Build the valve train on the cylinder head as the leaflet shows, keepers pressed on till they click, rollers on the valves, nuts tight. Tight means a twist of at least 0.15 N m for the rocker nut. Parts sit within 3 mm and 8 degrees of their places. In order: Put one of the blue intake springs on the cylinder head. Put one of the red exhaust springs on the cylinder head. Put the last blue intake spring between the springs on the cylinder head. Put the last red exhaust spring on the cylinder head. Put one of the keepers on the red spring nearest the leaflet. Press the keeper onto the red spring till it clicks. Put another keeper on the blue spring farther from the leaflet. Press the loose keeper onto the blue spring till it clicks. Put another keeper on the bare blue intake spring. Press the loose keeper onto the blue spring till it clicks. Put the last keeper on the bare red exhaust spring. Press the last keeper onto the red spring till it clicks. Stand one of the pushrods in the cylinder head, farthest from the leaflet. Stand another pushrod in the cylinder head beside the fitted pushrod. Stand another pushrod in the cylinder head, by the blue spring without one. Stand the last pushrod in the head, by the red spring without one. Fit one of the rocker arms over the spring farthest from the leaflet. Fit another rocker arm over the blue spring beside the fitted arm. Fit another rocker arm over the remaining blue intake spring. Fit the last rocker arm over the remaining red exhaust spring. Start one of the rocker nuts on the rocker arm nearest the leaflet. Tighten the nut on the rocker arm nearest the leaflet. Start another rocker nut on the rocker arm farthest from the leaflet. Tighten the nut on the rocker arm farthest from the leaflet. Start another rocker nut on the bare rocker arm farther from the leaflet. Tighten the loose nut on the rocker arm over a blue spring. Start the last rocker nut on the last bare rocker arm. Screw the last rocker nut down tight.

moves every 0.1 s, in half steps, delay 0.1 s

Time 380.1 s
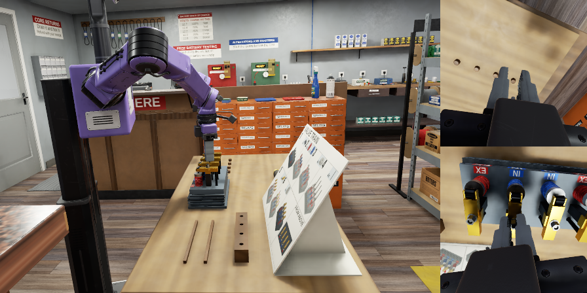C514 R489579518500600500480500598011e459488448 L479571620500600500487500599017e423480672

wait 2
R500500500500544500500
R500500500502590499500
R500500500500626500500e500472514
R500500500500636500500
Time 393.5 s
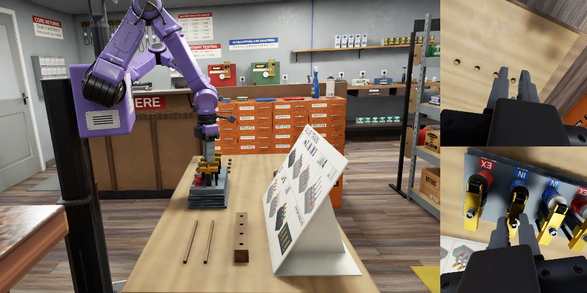C514 R489580518500600500463500593017e447452518 L479571620500600500487500599017e423480672

R500500500500432500500
R500500500500390500500
R500500500500366500500
R500500500500358500500
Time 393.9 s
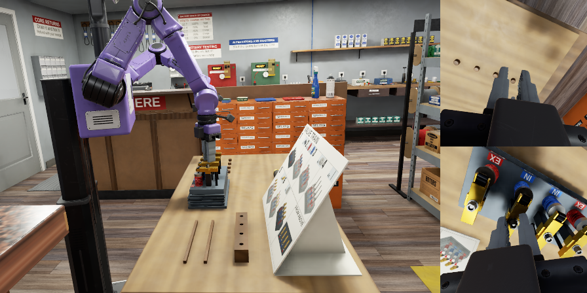C514 R489580518500600500430500571017e448451513 L479572620500600500487500599017e423480672

R500500500500356500500e516498438
R500500500500356500500
R500500500500356500500
R500500500500356500500
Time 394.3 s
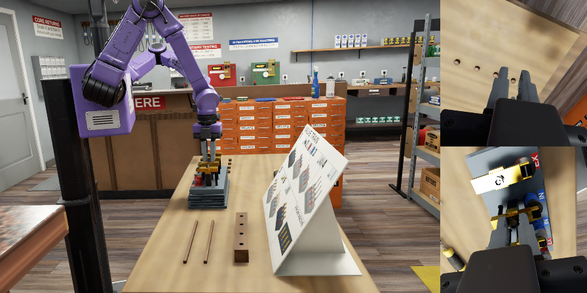C514 R489580518500600500400500496017e451451503 L479572620500600500487500599017e423480672

R500500500500356500500e515508434
R500500500500356500500
R500500500500356500500
R499500498500356500500e516522424
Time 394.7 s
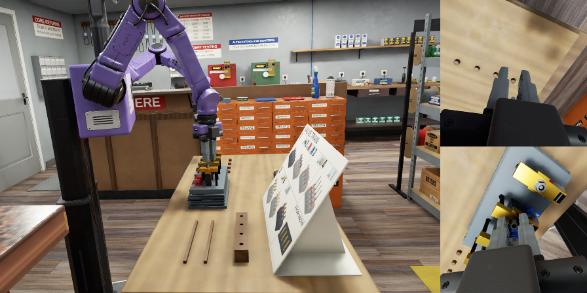C514 R489580518500600500436500423017e453453492 L479571620500600500487500599017e423480672

R500500500500356500500
R500500500500356500500
R500500500500356500500e517538418
R500500500500358500500
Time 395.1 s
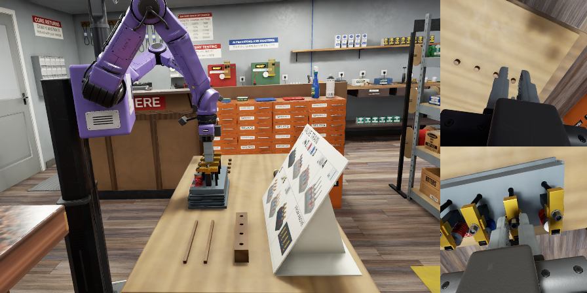C514 R488580518500600500514500401017e456458479 L479571620500600500487500599017e423480672

R500500500500358500500
R502500499500358500500e511550427
R500500500500356500500
R500500500500356500500
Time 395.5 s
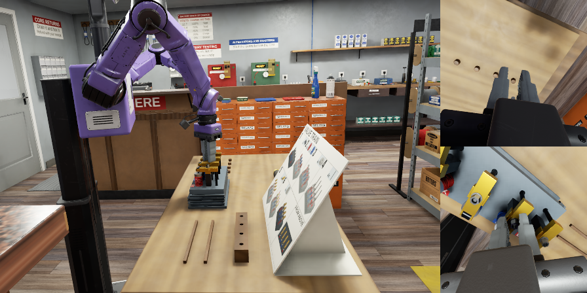C514 R488580518500600500576500435017e458464469 L479571620500600500487500599017e423480672

R500500500500356500500e507554442
R500500500500356500500
R500500500500356500500
R500500500500356500500e503548459
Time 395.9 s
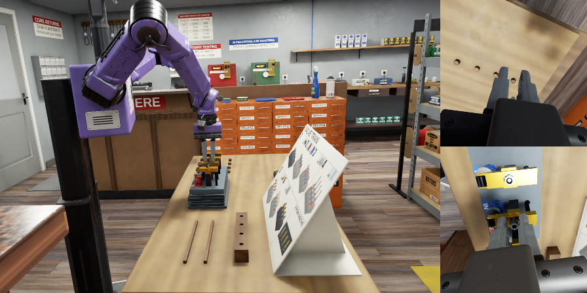C514 R489580518500600500597500523017e459474458 L479571620500600500487500599017e423480672

R500500500500356500500
R500500500502356499500
R500500500502356499500e499542470
R500500500500356500500
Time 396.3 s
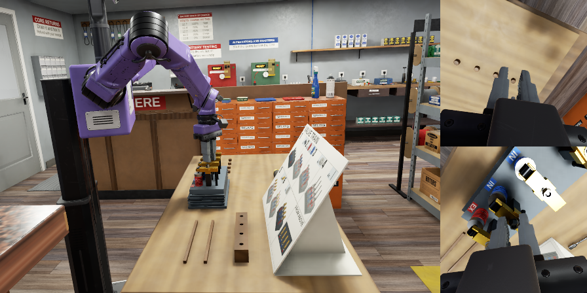C514 R489580518500600500549500587017e459482452 L479571620500600500487500599017e423480672

R500500500500356500500
R500500500500356500500e500538478
R500500500500356500500
R500500500500380500500
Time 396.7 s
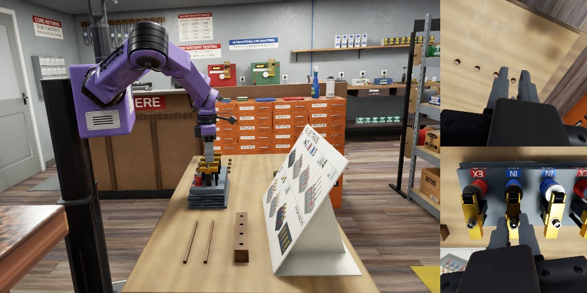C514 R489580518500600500468500595017e459488448 L479571620500600500487500599017e423480672

R499500498500424500500
hold
hold
R500500500500498500483
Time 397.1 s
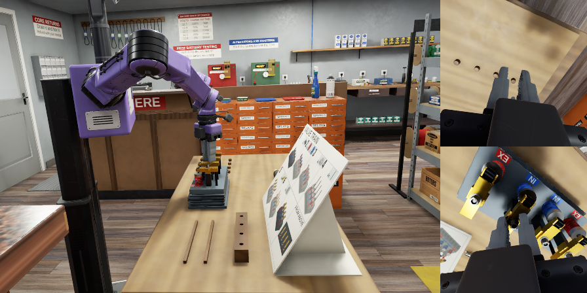C514 R489580518500600500431500572017e459490448 L479571620500600500487500599017e423480672

hold
hold
hold
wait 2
R500500500500544500500
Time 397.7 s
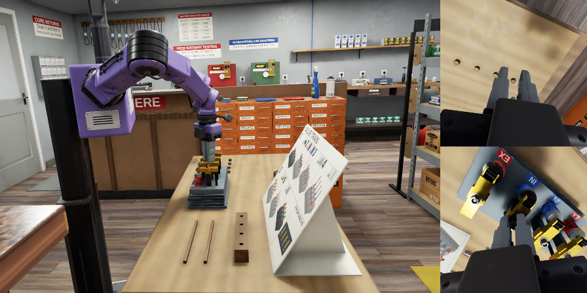C514 R489580518500600500431500572011e459490448 L479571620500600500487500599017e423480672

R500500500500588500500e500484507
R500500500500624500500
R500500500500636500500
R500500500500638500500e500470517
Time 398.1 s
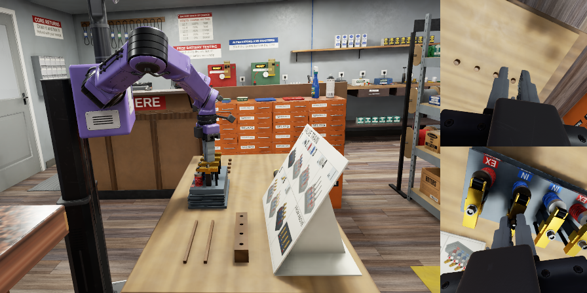C514 R489580518500600500472500596011e459486449 L479571620500600500487500599017e423480672

R500500500500638500500
R500500500500638500500
R500500500500638500500e501462526
R500500500498638501500
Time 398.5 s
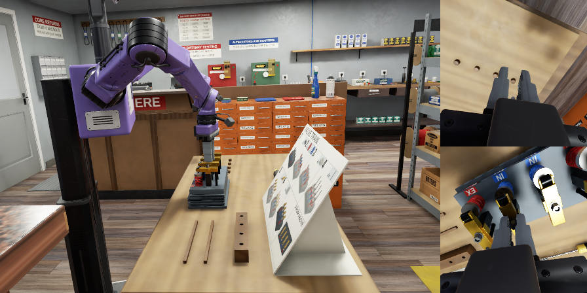C514 R489580518500600501549499587011e459480453 L479571620500600500487500599017e423480672

R500500500498638501500e500460532
R500500500498638501500
R500500500500638500500e495456539
R499500498500638500500
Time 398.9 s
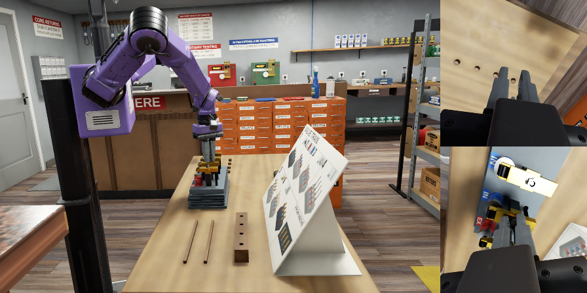C514 R489580518500600500596500526010e459473459 L479572620500600500487500599017e423480672

R499500498500638500500e495452549
R499500498498638501500
R499500498498638501500e494452559
R499500498498638501500
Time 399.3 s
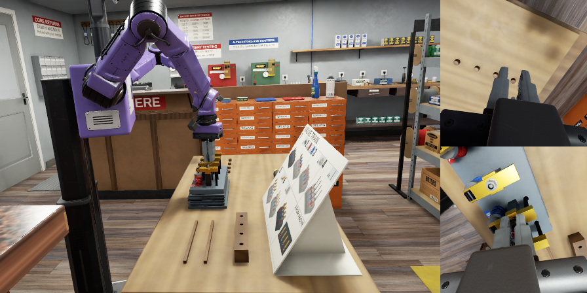C514 R489580518500600501586500449009e458465468 L479571620500600500487500599017e423480672

R499500498498638501500
R497500499500638500500e488458571
R497500499500636500500
R497500499500636500500
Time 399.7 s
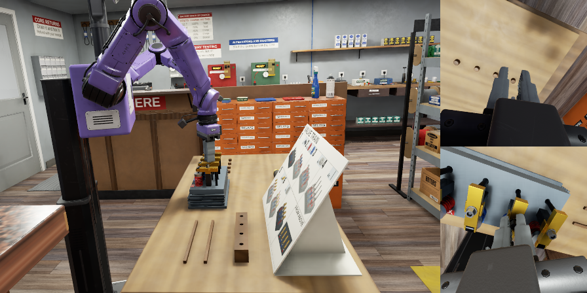C514 R489580518500600500534500406009e457459476 L479572620500600500487500599017e423480672

R497500499500636500500
R497500499498638501500e485476573
R497500499498638501500
R498500501498638501500
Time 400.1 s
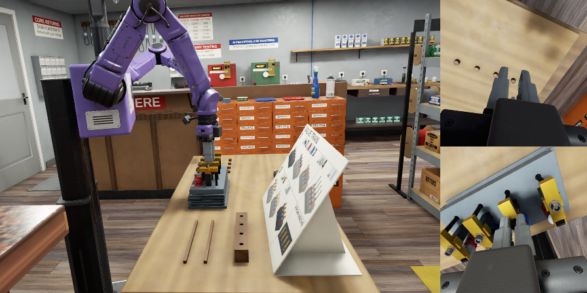C514 R489580518500600500448500415009e454453491 L479572620500600500487500599017e423480672

R498500501500638500500
R498500501500636500500
R498500501500636500500e484494559
R498500501499636498500
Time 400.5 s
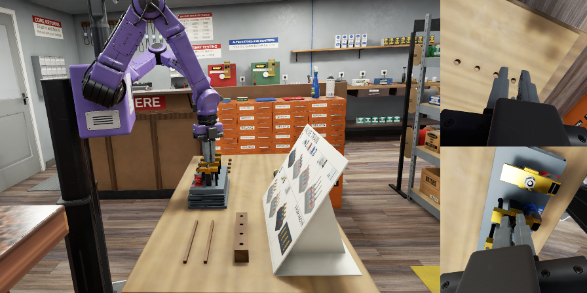C514 R489580518500600501403500478009e451451502 L479571620500600500487500599017e423480672

R498500501497638499500
R498500501498638501500e485500556
R500500500500636500500
R500500500500636500500
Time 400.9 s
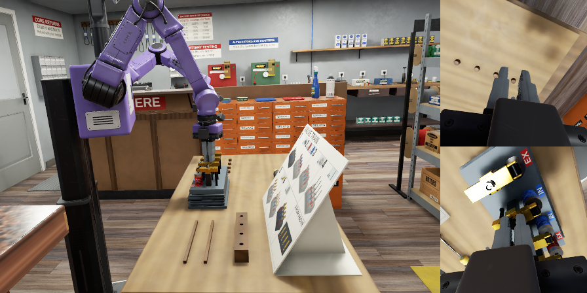C514 R488580518500600500416500554009e449451511 L479571620500600500487500599017e423480672

R500500500500630500500
R500500500500594500500
hold
R500500500497516499500
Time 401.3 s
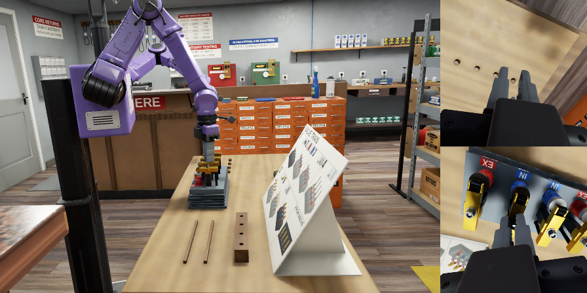C514 R488580518500600501468499595009e447452518 L479571620500600500487500599017e423480672

hold
hold
R500500500500500500500
R500500500500500500510
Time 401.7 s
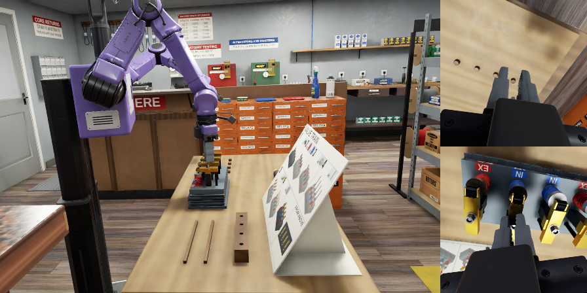C514 R488580518500600500471500596009e446452519 L479571620500600500487500599017e423480672

R500500500500500500508
hold
hold
R500498500500476500500
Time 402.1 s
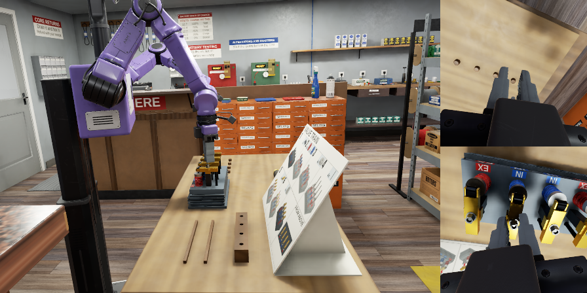C514 R488580518500600500471500596017e446452519 L479571620500600500487500599017e423480672

R500500500500434500500e511494466
R500500500500394500500
R500500500500372500500
R500500500500364500500
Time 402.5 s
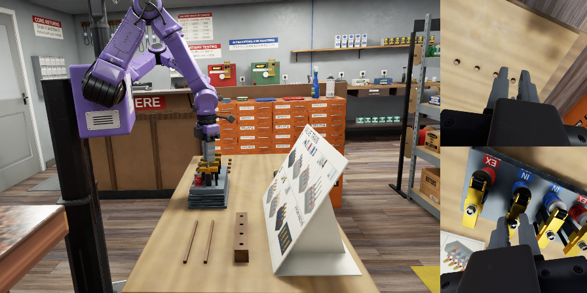C514 R488580518500600500438500578017e448451513 L479571620500600500487500599017e423480672

R500500500500362500500
R500500500500362500500
R500500500500362500500e518502437
R500500500500364500500
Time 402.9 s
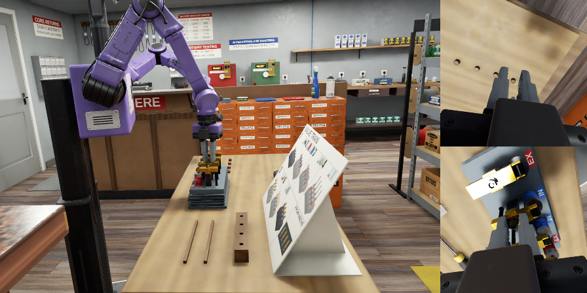C514 R488580518500600500400500510017e450451504 L479572620500600500487500599017e423480672

R500500500500364500500
R500500500500364500500
R500500500500364500500e516514431
R500500500500364500500
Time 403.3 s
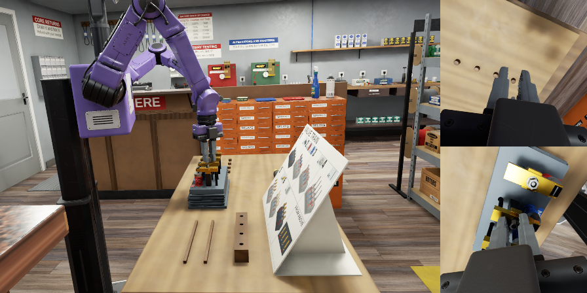C514 R488580518500600500423500436017e453453494 L479571620500600500487500599017e423480672

R500500500500362500500
R502500499500362500500
R500500500500362500500e516532424
R500500500500364500500
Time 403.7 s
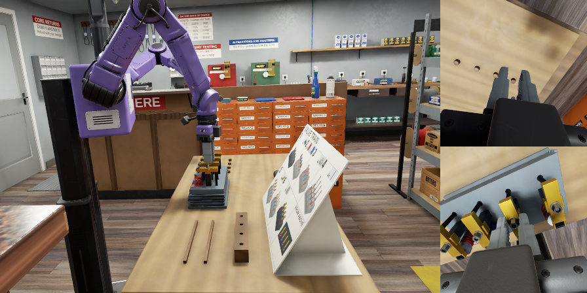C514 R489580518500600500492500400017e456457481 L479571620500600500487500599017e423480672

R500500500500364500500e513542423
R500500500499364498500
R500500500499364498500e510548430
R500500500499362498500
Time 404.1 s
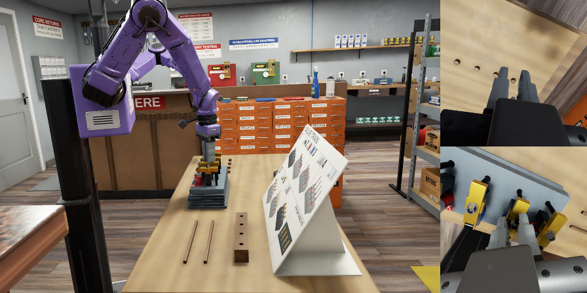C514 R489580518500600500565500424017e458464469 L479572620500600500487500599017e423480672

R500500500500364500500
R500500500500364500500e506552445
R500500500500364500500
R500500500500362500500
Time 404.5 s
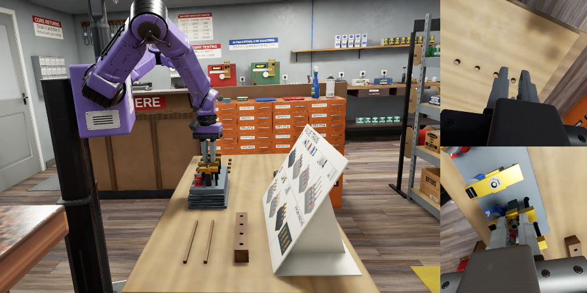C514 R489580518500600500600500493017e459472459 L479572620500600500487500599017e423480672

R499500498500362500500e503546462
R500500500500362500500
R500500500500362500500e502546467
R500500500500362500500
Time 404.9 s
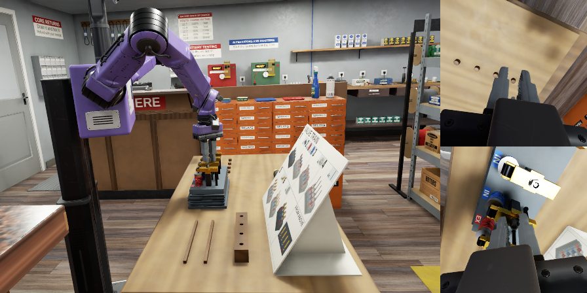C514 R488580518500600500575500567017e460480454 L479571620500600500487500599017e423480672

R500500500500362500500
R500500500500362500500e500536476
R500500500502364499500
R500500500502364499500
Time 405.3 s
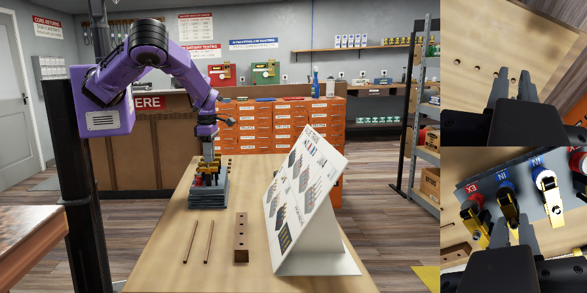C514 R489580518500600500505500600017e460486450 L479571620500600500487500599017e423480672

R500500500502362499500
R500500500500386500500e499526484
R498500501500428500500
hold
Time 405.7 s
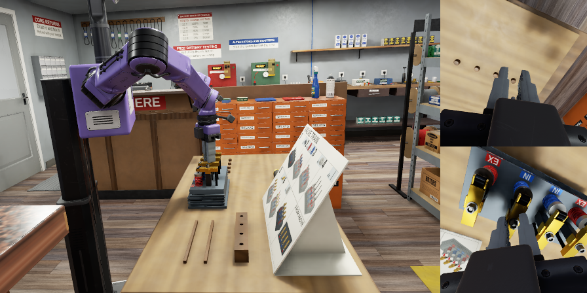C514 R489580518500600500437500577017e459490447 L479571620500600500487500599017e423480672

hold
R500500500500498500483
hold
hold
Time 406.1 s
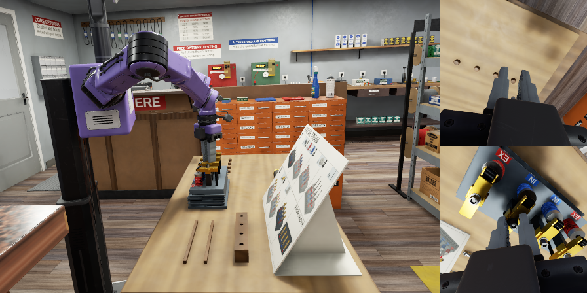C514 R489580518500600500431500572011e459491447 L479572620500600500487500599017e423480672

hold
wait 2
R500500500500544500500
R500500500500586500500
R500500500500622500500
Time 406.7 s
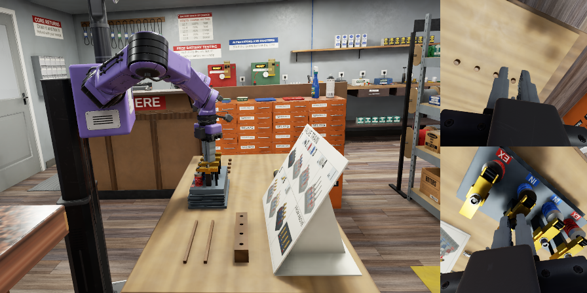C514 R489580518500600500439500579011e459489448 L479571620500600500487500599017e423480672

R500500500500632500500e500472514
R500500500500634500500
R500500500500634500500
R500500500498634501500e501464523
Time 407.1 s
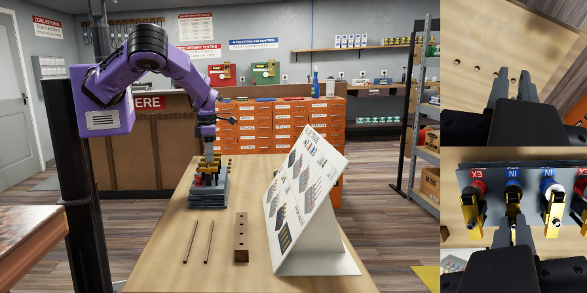C514 R489580518500600500509500600011e459484450 L479572620500600500487500599017e423480672

R500500500498634501500
R500500500498634501500e501464526
R500500500500634500500
R500500500500634500500
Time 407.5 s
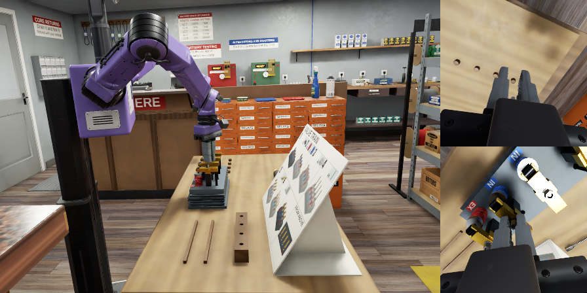C514 R489580518500600500576500565011e459478455 L479571620500600500487500599017e423480672

R500500500500634500500e498456536
R500500500500634500500
R500500500498634501500e496456544
R500500500498634501500
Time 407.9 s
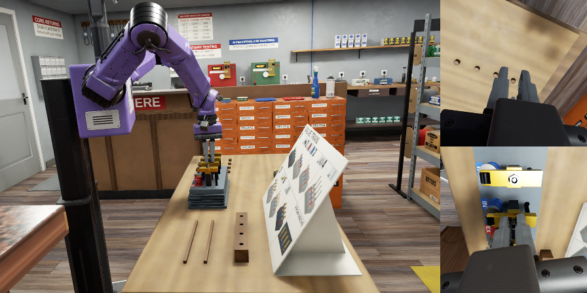C514 R489580518500600500600500493011e459470461 L479571620500600500487500599017e423480672

R500500500498634501500e493454553
R500500500500634500500
R500500500500634500500
R500500500500634500500e490456567
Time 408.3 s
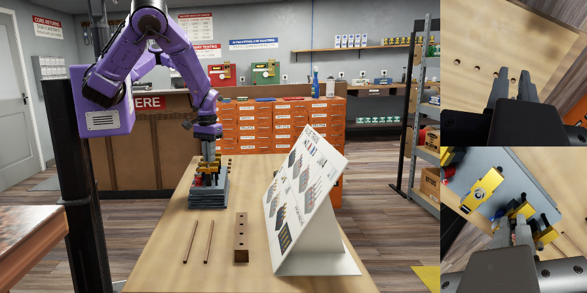C514 R489580518500600500574500432011e458465468 L479571620500600500487500599017e423480672

R500500500500634500500
R500500500500634500500
R500500500498634501500e486468572
R500500500498632501500
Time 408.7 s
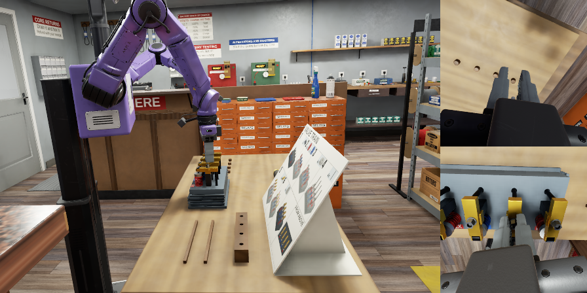C514 R489580518500600501495501400011e456456483 L479571620500600500487500599017e423480672

R500500500498632501500
R500500500499632498500e484478569
R500500500499630498500
R500500500499610498500
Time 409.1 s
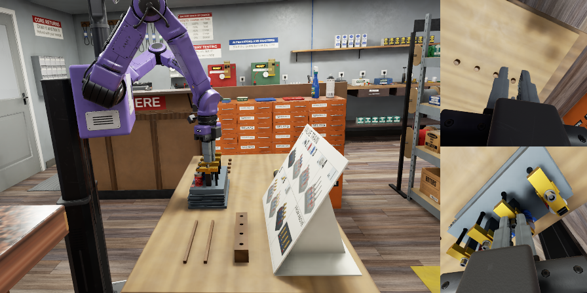C514 R489580518500600500427500431011e453453494 L479571620500600500487500599017e423480672

R500500500500588500500
R500500500500572500500
R500500500500564500500
R500500500498562501500
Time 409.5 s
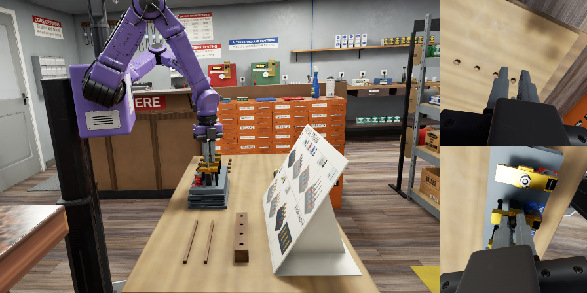C514 R489580518500600501403500478011e452452500 L479571620500600500487500599017e423480672

R500500500498562501500
R500500500498562501500e494498526
R500500500499562498500
R500500500499562498500
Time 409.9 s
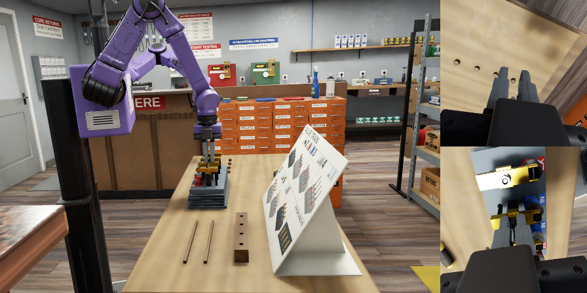C514 R489580518499600500401499513011e451452505 L479572620500600500487500599017e423480672

R500500500500562500500
R500500500500562500500
R500500500500560500500
R499500498500560500500
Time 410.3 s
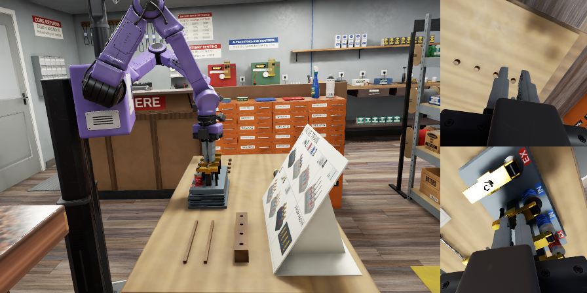C514 R489580518500600500412500548010e449452510 L479571620500600500487500599017e423480672

R499500498500562500500
R499500498500562500500e495500521
R500500500500560500500
R500500500500548500500
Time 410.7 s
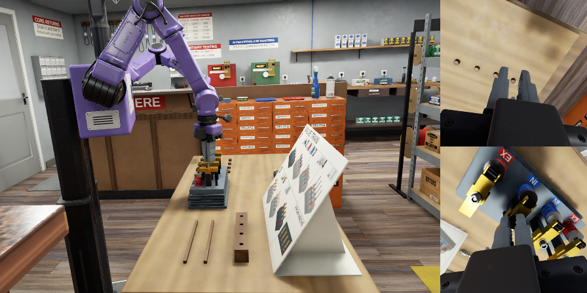C514 R489580518500600500434500575009e448452513 L479571620500600500487500599017e423480672

R500500500500536500500
R500500500500496500500
hold
hold
